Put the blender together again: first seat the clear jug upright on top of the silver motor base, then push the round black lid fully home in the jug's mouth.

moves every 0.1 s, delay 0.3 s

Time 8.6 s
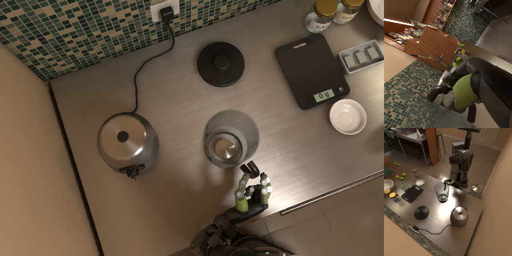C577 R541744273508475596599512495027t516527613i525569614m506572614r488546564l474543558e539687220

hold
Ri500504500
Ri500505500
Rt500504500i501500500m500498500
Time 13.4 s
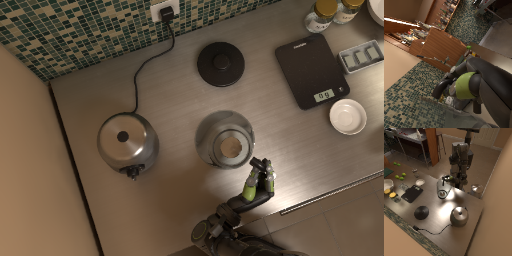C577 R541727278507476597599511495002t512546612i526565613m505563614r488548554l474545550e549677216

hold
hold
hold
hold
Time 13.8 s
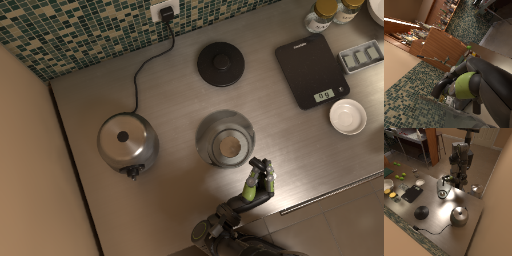C577 R541727277507475597599511495003t513545612i527565613m507563614r487548554l474545550e549677216

R497492500501498502500
R493485503500496503500
R487476506500493505500
R482470508500490506500
R480466510499489506500
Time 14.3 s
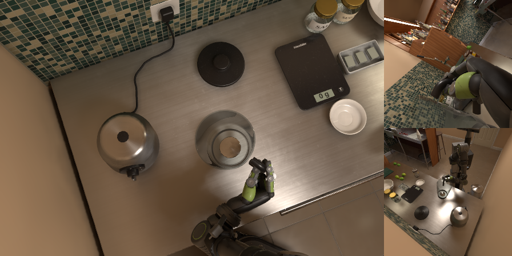C577 R540726278506476597599511496003t513545612i527565613m507563614r487548554l474545550e551675216

R479465511498489506500
R479464511499489506500t519536477i496483495
R479466511499489506500
R477466511499488506500
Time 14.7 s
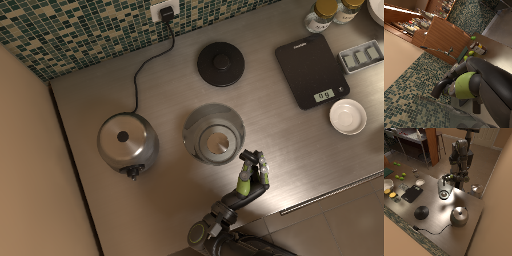C577 R533715282495479598598517509003t513545612i527565613m507563614r487548554l474545550e559670214

R475469511499488506500
R471474511499488505500
R467480512499488504500
R464489511500488503500
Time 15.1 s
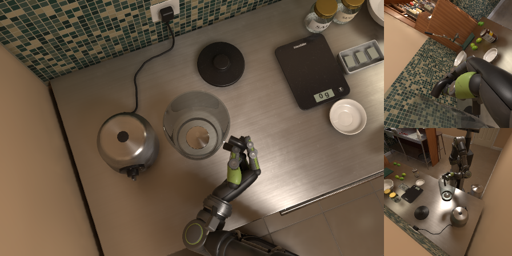C577 R523703288481482597595523523004t514545613i526567613m507563614r487547553l474545550e566668214

R462495510501489503500
R462500509501489502500
R461501509501490502500
R462502509501490502500
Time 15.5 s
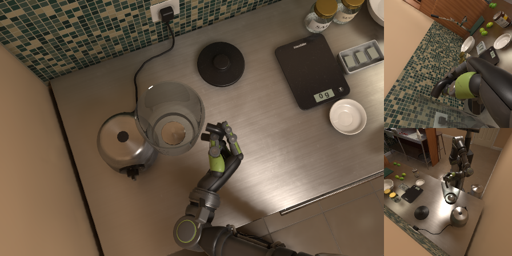C577 R509696293467484593589526537004t514545612i526567613m507563614r487547553l474545550e563669217

R463502509501490502500
R465502508500490502500
R469501507500491502500
R478500504500493502500
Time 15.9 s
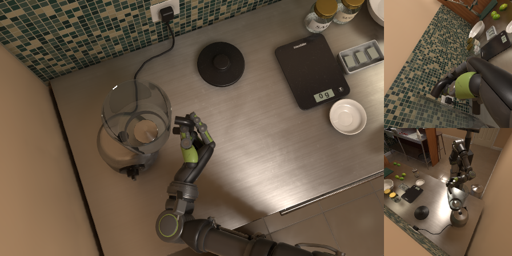C577 R493698297455483588584526548004t514545612i526567613m507563614r487547553l474545550e556673221

R487499501
R495498499
R499498498500499503500
Rt518535478i497480494
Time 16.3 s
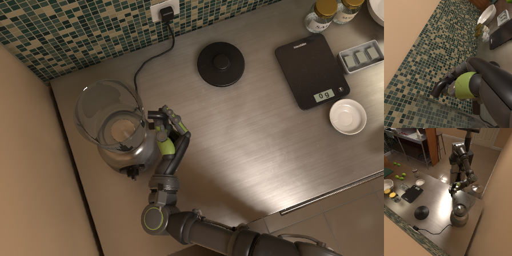C577 R482699300446484582578526557004t514545612i526567613m507563614r487547553l474545550e552676224

hold
R502497498500500503500
hold
R501497498500500503500
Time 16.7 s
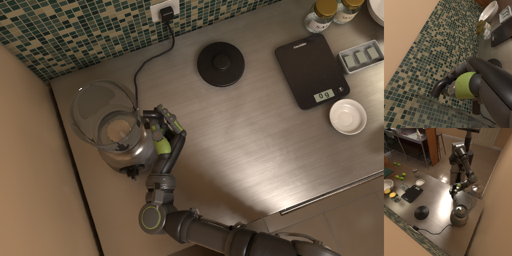C577 R481699300445483582578526557004t514545613i526566613m507563614r487547553l474545550e551677224

hold
R500501498
R500508498499500501500
R500513498498500501500
R500514498498500501500e494503499
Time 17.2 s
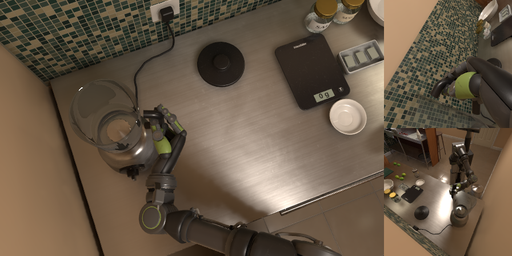C577 R481699301445483582577527557003t514545613i527566613m507563614r487547553l474545550e551677224

R500511498
R501508497
R501504498
hold
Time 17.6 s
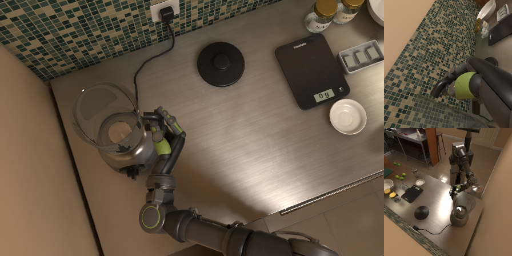C577 R480705301445486582578527557004t514545613i527566613m507563614r487547553l474545550e549678224

R501498498
hold
hold
R501499498500500500500t510519492i498490498m499490496r500500501
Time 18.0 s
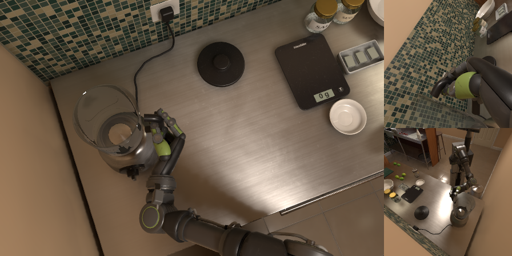C577 R480708301445485582578527557003t515545613i527566613m507563614r487547553l474545550e549679224

Rt499500500i500499500m500499500r500500499
Rt500499500i500501500m500501500r500500499
Rt501499500m500501500r500501500
R501500499t502499499i500502500m500502499r500500501
Rt503499499i500503500m500503500
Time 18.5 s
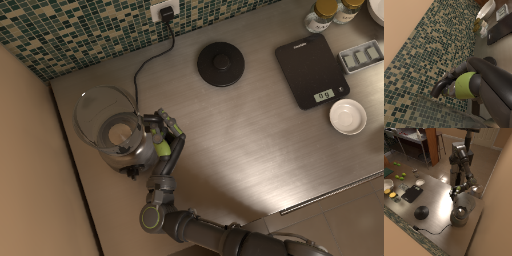C577 R480707300445485582578527557008t512542613i527568614m507564614r488547553l474545550e548679224

Rt503488499i500510500m500509500r500499502l500500502
Rt504479499i500517500m500513501r500499506l500499503
Rt505471498i500525498m499517500r500499506l500499505
Rt505468497i499521497m499518500r500500510l500499503
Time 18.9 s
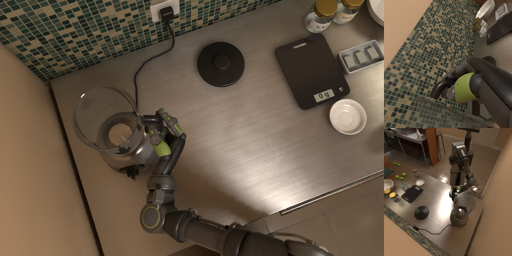C577 R480708301445486582578527557013t514539612i527569614m508568614r488547554l474545551e548679224

Rt504471497i499512498m499513500r500500506
Rt502479497i499504499m500506500l500500503
Ri499500500
R501500499t499495499i500497501l500500502
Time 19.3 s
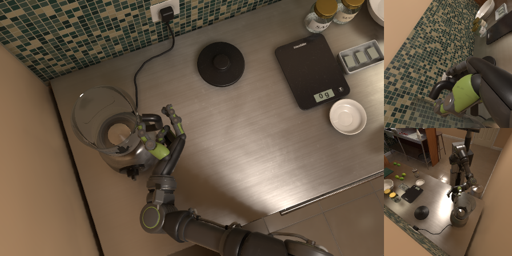C577 R480708301445485582578527557067t519507610i526591612m507588614r488546563l474544555e548679224

Rt499500501
R502500500t498502501
R502499500t497502501
R503499501t498509502
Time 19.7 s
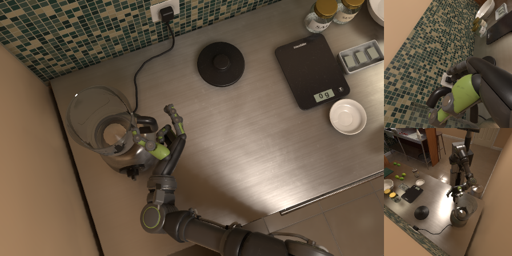C577 R481708301445485582578527557077t519496609i526590613m507590614r488546564l474544558e549678224

R503499501t498511503
R504499501t499511503
R506498496t500508502
R509498489t500506501
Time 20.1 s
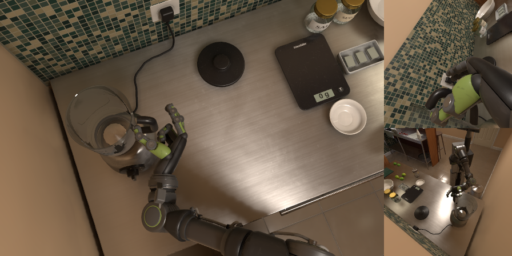C577 R481708301445485582578527557070t516503612i526588613m507590614r488546564l474544558e549678225

R513497481
R517497473t500501500
R519496470t500499500
R518496471
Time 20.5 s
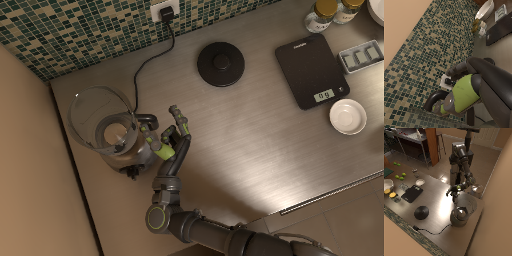C577 R485708298445486582578527557062t516511613i526588613m507590614r488546564l474544558e552676223

R514497479
R507499489
hold
hold
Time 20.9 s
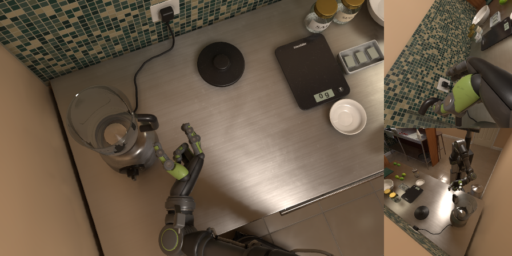C577 R492707288445485582577527557062t516511613i526588613m507590614r488546564l474544558e558671218

hold
hold
hold
R500499499
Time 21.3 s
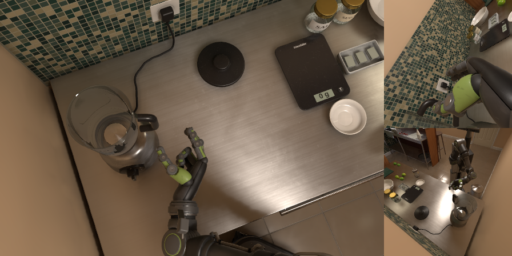C577 R492707287445485582578527557062t516511613i526588613m507590614r488546564l474544558e558671217

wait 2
R498500502502496499500t500505500i500494501m500495500
R497500505504492499500t500511500i500489501m500489500
R497500509506489499500t500511500i500488501m500488500
R497500510506488500500t500511500i500489500m500488500
R496501510507487499500t500509500i500497500m500494500
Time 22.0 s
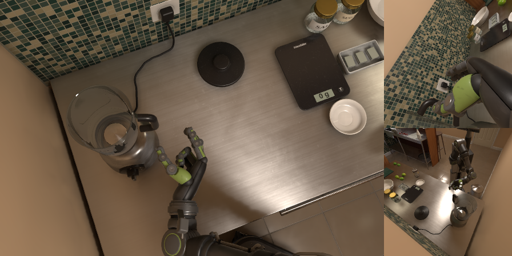C577 R491707288442485580576526560058t516513614i526585613m507587614r488546564l474544558e559671217

R495501510507486499500t500503500i500497500m500495500
R494501511506486499500t500503500
R492501512506488499500t500502500i500498500
R490500511504491499500t501509498m500496499r500500499
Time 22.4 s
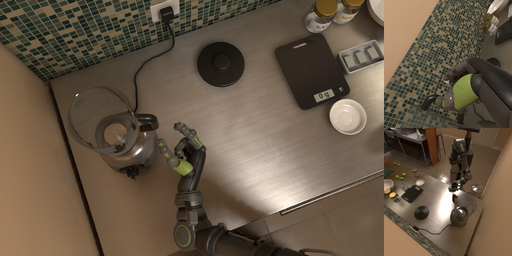C577 R489707292429478567565519574033t516525614i526574614m507575615r488546564l474544558e560670218

R489500510503495499500t500502500i500499500m500500499
R488499508m500501500
R487499507501499500500
R487499507
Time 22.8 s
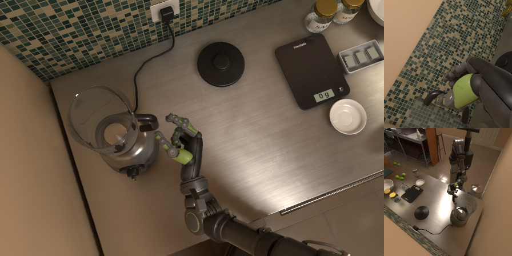C577 R485708297420475554553513584026t516530613i526573614m507571614r488546564l474544558e558672222

R488499507
R489499506r500500501
R490499505
R494499502
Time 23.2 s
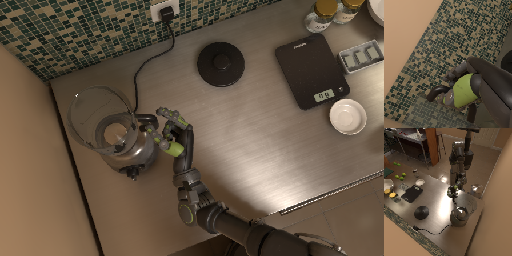C577 R480708300419474553552512585028t516528614i526572614m507573614r488546563l474544558e555674224

hold
hold
Rt500504500i500497500m500497500
Rt500506500i500495500m500495500
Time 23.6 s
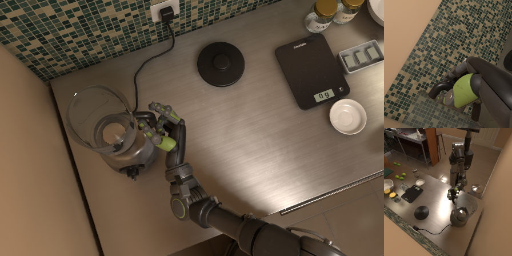C577 R477708302419475553552512585028t516528614i526572614m507573614r488546564l474544558e553676226

Rt500506500m500495500
Rt500506500i500496500m500495500
Rt500506500i500497500m500495500
Rt500507500i500496500m500495500
Rt501508499i500495499m500495500
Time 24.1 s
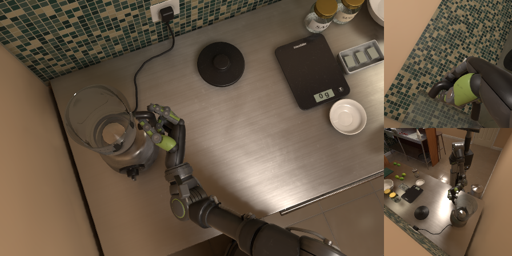C577 R477708302419475553552512585018t516534614i526568614m507567614r488546564l474544558e553676225

Rt501508499i499500500m500494500
Rt501503499i500501500m500494500
hold
Rt503518494i499490498m499492497r500500499
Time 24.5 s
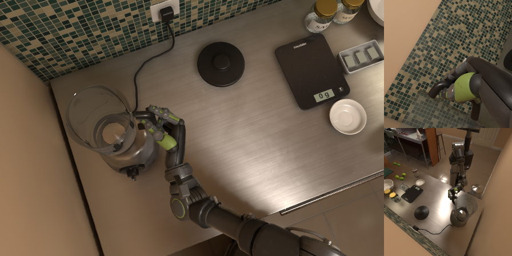C577 R477708303419475553552512585009t515537614i526564613m507562615r488546564l474544558e553676225

Rt506533486i498484496m499486493r500500497l500500498
Rt508542477i497480493m498482490
Rt509541477l501500498
Rt508533483i498485495m497487493r500500498l501500498
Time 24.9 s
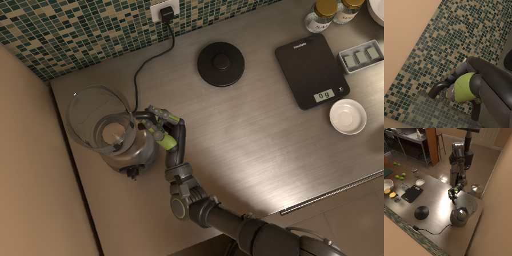C577 R477708303419475553552512585005t514539614i525562613m507558615r488546563l474544557e553676225

Rt509531485i500486496m498488494r500500498
Rt510530486i501486496r500500498l500500498
Rm499488494r500500498l500500498
Rt509532485r500500498
Rt508531486r500500498l500500498
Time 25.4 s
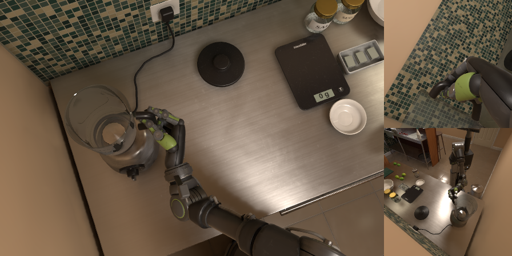C577 R477707302419474553552512585004t513540614i525563613m507558614r488546560l475544554e553676225

Rt507530486i497487496m496488494r500500498
hold
hold
R503498499
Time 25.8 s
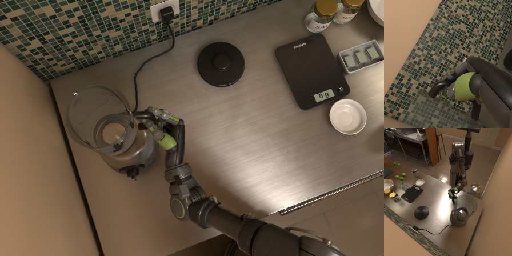C577 R477708302419474553552512585004t514540614i527562613m509558614r488546557l474544552e553676226

R505497498t510533483i497484495m499487493r500501499l500501500
R507497498t511537480i497483494m499485492
R507498497t512539477i497481493m501484491
R507498497r500501499l500501499
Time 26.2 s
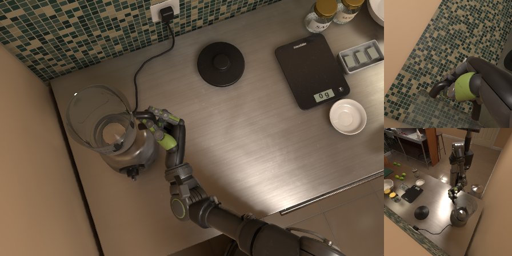C577 R477707302419475553552512585004t513540614i526562613m505558614r488546556l474544551e554675225

R507497497t511538478e503497495
R507497497m500484492
R506497496
R504497497500500501500i491482493
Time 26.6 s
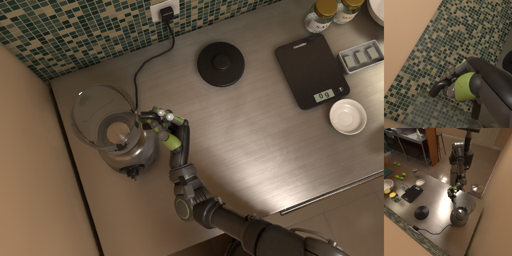C577 R480708302419475553552512585002t514541613i531561612m505557613r488548555l474546551e555674224

hold
Ri491481492
hold
Rt512538478i493480492
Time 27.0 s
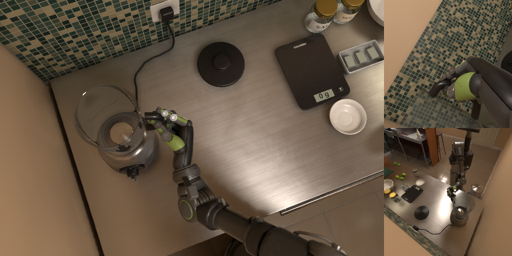C577 R481708302419475553552512585002t513541613i529561613m505558614r488548555l474546551e556673224

Rt506521492i494489497m500492496
R501498498t499500500i500499500m500499500
R501499498t500499500i501500500m500501500
R501500498t501499500i501501500m500501500
Rt501499499i500502500m500501499
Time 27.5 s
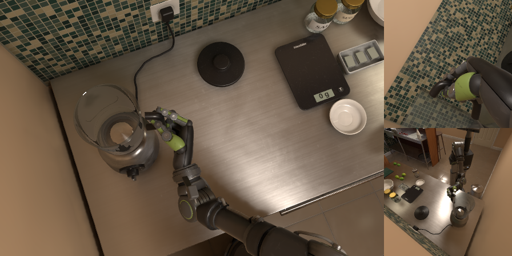C577 R481707302419475553552512585005t512540614i528563613m505559614r488548555l474546550e556673224

R500500499t501499499i501503500m500502499
R501500499t503493499i499511501m500509500r500499503l500499503
Rt504486499i499516501m501514501l500499502
R501500499t504479499i498520501m501518501r500498504l500499505
Rt502481500i498518499m501519500r500499504l500499502
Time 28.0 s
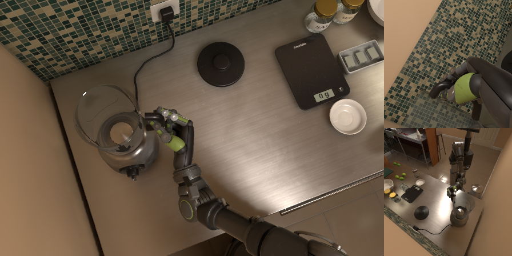C577 R482707302419475553552512585009t512537613i529563613m505561613r488548555l474546551e556674224

R504499497t500483501i499516499m501518500r500500504
R510498492t500491501m500511500r500500504l500499503
R519497487i500507499m500505500
R526496481t500499500l500500503
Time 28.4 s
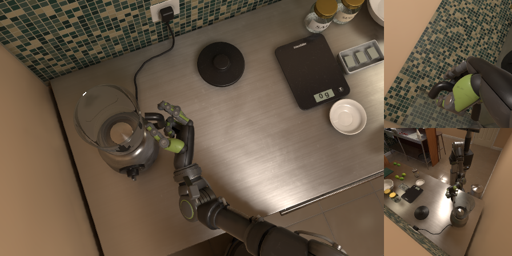C577 R482708302419475553552512585049t517517613i526581614m506582614r488546560l474544555e556673224

R529496479
R527496480
R520498486
R510498493
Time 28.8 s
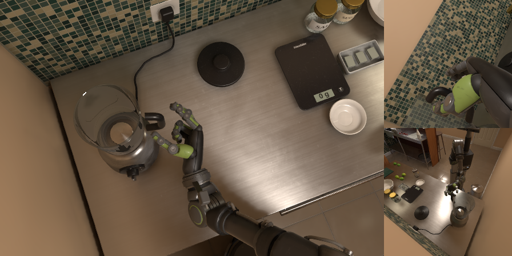C577 R490707297419475553552512585063t516510613i526589613m507590614r488546563l474544558e563669220

hold
hold
R499500499
hold
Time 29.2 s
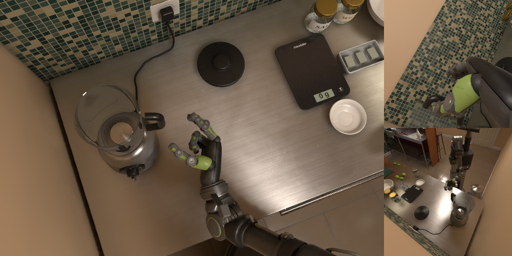C577 R497706292419475553552512585064t516510613i526590613m507590614r488546563l474544558e568667217

hold
R502502502500500499500
R504505505499500497500
R506508509499500495500
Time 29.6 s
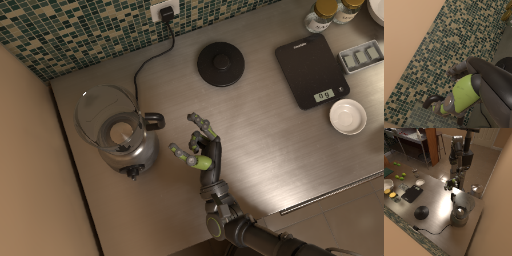C577 R497706292419475553552512585064t516510613i526590613m507590614r488546563l474544558e567667217

R508510513498500494500
R512518520497500491500
R517524528496500488500
R521531536496499485500e498504517
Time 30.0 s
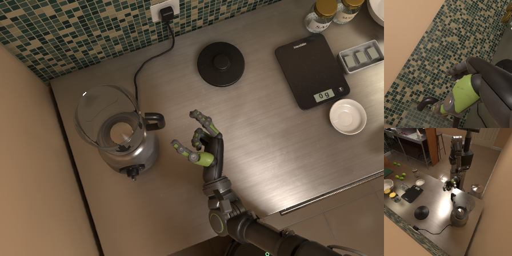C577 R499709296418480553552511585064t516510613i526590613m507590614r488546563l474544558e568667219

R524535541495499482500
R525538543494499481500
R526537543494500481500
R526538544495500481500
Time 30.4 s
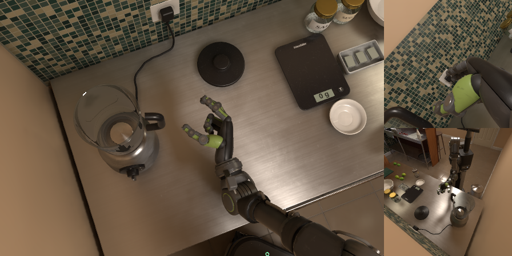C577 R507724312415503553553504585064t516510613i526590613m507590614r488546563l474544558e567669226

R526537544495500481500
R525538545494500480500
R525537544494500481500
R524537543494499481500
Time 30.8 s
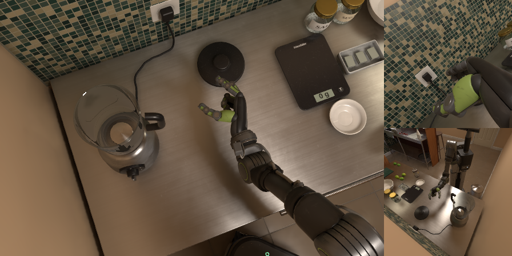C577 R516738328418525551553497585064t516510613i526590613m507590614r488546563l474544558e566674238

R524536543495499481500
R521531538496500483500
R518526531496500486500
R512517521497500490500
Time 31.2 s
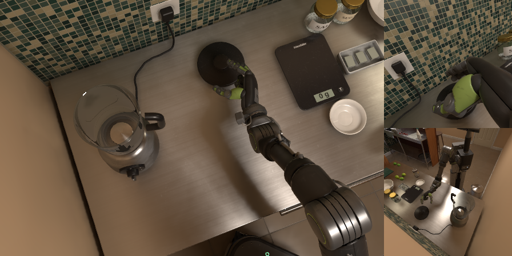C577 R527756348429552547550490586064t516510613i526590613m507590614r488546563l474544558e565683250

R508510513499500494500
R504505507500500497500
R503504505499500498500
R502503504499501498500
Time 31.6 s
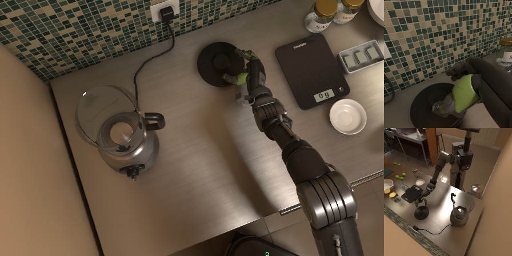C577 R532763356436562545548487587064t516510613i526590613m507590614r488546563l474544558e564690256

R502502503500501498500
R501501502
hold
hold
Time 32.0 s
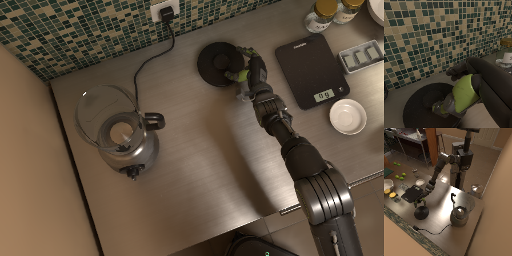C577 R533765358438564545548486587064t516510613i526590613m507590614r488546563l474544558e563692257

hold
R494502501500499500500
R489506503
R484509506
R483510506
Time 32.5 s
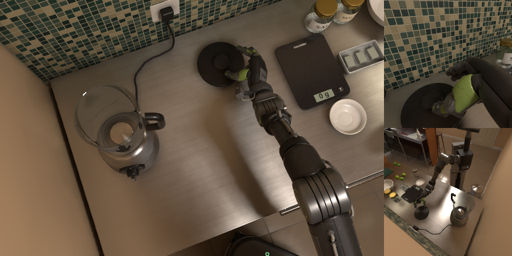C577 R533765359438565545548486587064t516510613i526590613m507590614r488546563l474544558e563693257

R485510505500500500500
R489511503
R494510502
R496508501
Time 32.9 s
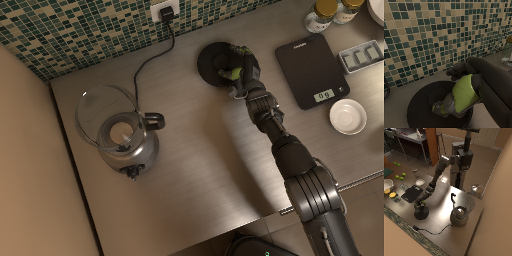C577 R526770362438565544547486587064t516510613i526590613m507590614r488546563l474544558e558699259

R499504500
hold
hold
R500500499t499506500i500494501m500495500
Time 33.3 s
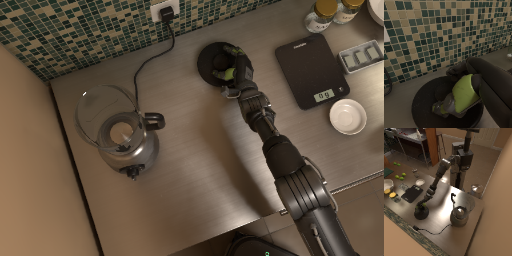C577 R524774363438565544547486587064t516510613i526590613m507590614r488546563l474544558e557703260

Rt499511500i500489501m500489500
R500499499t499512500i500488501m500488500
Rt499511500i500489501m500488500
Rt500504499i500501500m500498499
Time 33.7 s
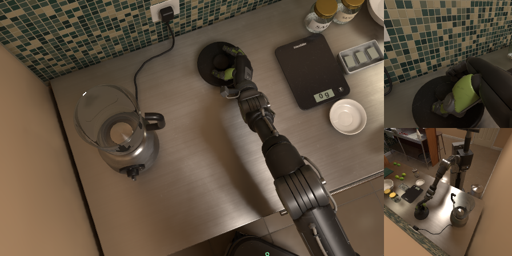C577 R524774363438565544547486587055t517514614i526584613m507585615r488546563l474544558e557703260

Rt502518496i499497500m500491498r500500498l500500498
Rt503532489i499491499m500485496
Rt504535487i499488499m499481495r500500497l501500498
Rt504536485i499486497m499474493l501500498
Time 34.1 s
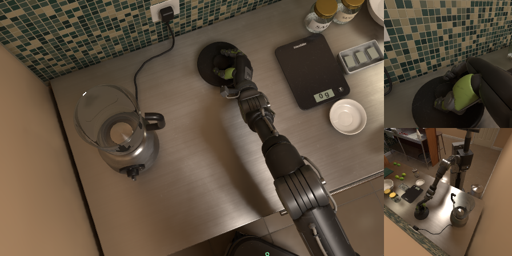C577 R524774363438565544547486587043t516520613i526577614m507582614r488546563l474544558e556703260

Rt502526491i500495499m500473494r500500498
Rt501524493m500474495r500500498l500500498
Rt501522494i500505501m500476496r500500498l500500498
Rt500515496i501509502m500480497r500500498
